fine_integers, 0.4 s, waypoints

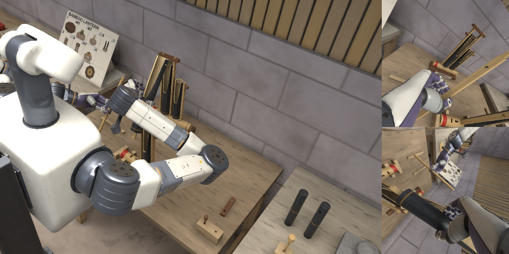R 466 54 417, 86 -18 -49, 13 98 -12, 38, tips 17 18 126, 21 72 127, 4 71 127, -12 83 122, -28 85 110. L 493 301 219, 18 -92 -33, -94 -26 21, 12, tips 16 -33 124, 21 -59 125, 4 -59 125, -12 -69 122, -28 -71 109. Base. Camera -249 -607 1133, 64 41 -65, 61 -79 10
46554,5398,41727,619,20845,-2099,3833,1684,1821,12595,2089,7176,12673,381,7131,12677,-1247,8260,12201,-2775,8503,10957,49315,30063,21933,17242,-11126,10100,1158,1556,-3288,12415,2141,-5943,12458,431,-5950,12493,-1232,-6854,12185,-2783,-7054,10936,0,0,0

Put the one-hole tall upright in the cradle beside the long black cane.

42830,10003,36759,396,17926,-2001,2343,1690,3563,12294,2132,6236,12505,416,6392,12464,-1245,8277,12202,-2772,8500,10960,48147,27951,24634,13723,-12233,11229,0,1560,-4349,12086,2106,-5399,12270,494,-5513,12311,-1234,-6850,12188,-2775,-7083,10935,0,-8,-5
